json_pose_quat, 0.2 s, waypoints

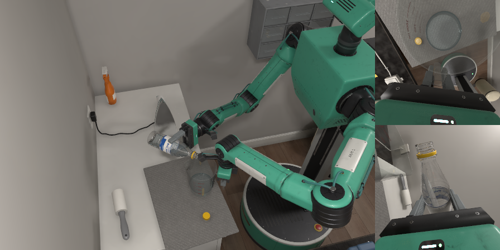R 723 66 263, 85 52 4, 2 -10 99, 59. L 549 204 172, 0 0 -100, -45 -89 0, 22. Camera 821 832 1237, -14 -66 -74, -98 22 -1
{"right": {"position": [0.723, 0.066, 0.263], "rotation": [0.321, 0.368, 0.589, 0.644], "gripper": 0.059}, "left": {"position": [0.549, 0.204, 0.172], "rotation": [0.002, 0.972, -0.234, 0.001], "gripper": 0.022}}

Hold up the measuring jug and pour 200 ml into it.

{"right": {"rotation": [0.322, 0.368, 0.588, 0.644], "gripper": 0.053}, "left": {"position": [0.549, 0.204, 0.173], "rotation": [0.003, 0.972, -0.234, 0.005], "gripper": 0.014}}
